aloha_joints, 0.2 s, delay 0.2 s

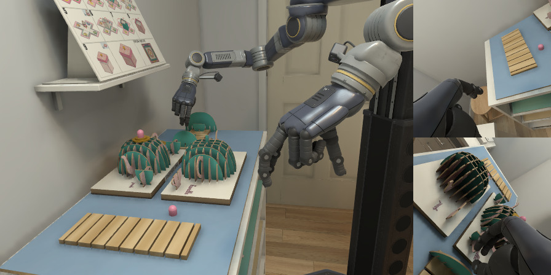R joints 80 67 -87 85 95 -66 -72, 481 -357 129, 19 -12 -97, 40 92 -3, 13, tips 15 33 124, 23 61 125, 7 61 125, -10 41 66, -22 39 60. L joints 93 94 -95 111 85 -47 12, 434 359 224, 0 -1 -100, -99 17 0, 96, tips 15 12 123, 24 -105 125, 6 -106 126, -10 -40 66, -21 -39 60. Torso joints 691. Base. Camera 682 744 436, -23 -92 -32, -96 26 -6
[1.617, 1.637, -1.656, 1.943, 1.486, -0.828, 0.201, 1.00, 0.015, 0.012, 0.123, 0.024, -0.105, 0.125, 0.006, -0.106, 0.126, -0.010, -0.040, 0.066, -0.021, -0.039, 0.060, 1.389, 1.175, -1.514, 1.488, 1.656, -1.143, -1.257, 0.13, 0.015, 0.033, 0.124, 0.023, 0.061, 0.125, 0.007, 0.061, 0.125, -0.010, 0.041, 0.066, -0.022, 0.039, 0.060, 0.691, 0.000, 0.000, 0.000]

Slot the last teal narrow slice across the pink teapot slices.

[1.617, 1.637, -1.657, 1.943, 1.486, -0.828, 0.202, 1.00, 0.015, 0.013, 0.123, 0.024, -0.106, 0.125, 0.006, -0.106, 0.126, -0.010, -0.040, 0.066, -0.020, -0.039, 0.060, 1.412, 1.147, -1.524, 1.440, 1.656, -1.128, -1.339, 0.13, 0.015, 0.033, 0.124, 0.023, 0.061, 0.125, 0.007, 0.061, 0.125, -0.010, 0.041, 0.067, -0.022, 0.039, 0.060, 0.691, 0.000, 0.000, 0.000]
